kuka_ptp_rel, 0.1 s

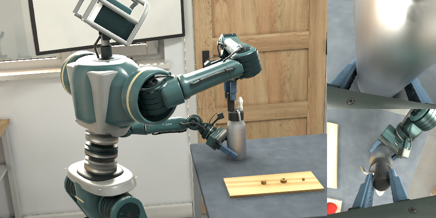R joints 106 28 -97 88 -76 91 -110, 491 -108 258, 0 0 -100, 17 98 0, 27. L joints 32 8 -52 80 -127 38 -27, 511 -122 27, 38 -78 -49, -90 -44 0, 74. Torso joints 463. Base. Camera -828 -1469 822, 56 77 -30, 79 -61 -6

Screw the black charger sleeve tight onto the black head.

R: PTP_REL {A1 0.03, A2 -0.01, A3 -0.06, A4 -0.03, A5 0.04, A6 -0.02, A7 0.88}
R: GRIP(21.6)
L: GRIP(64.5)
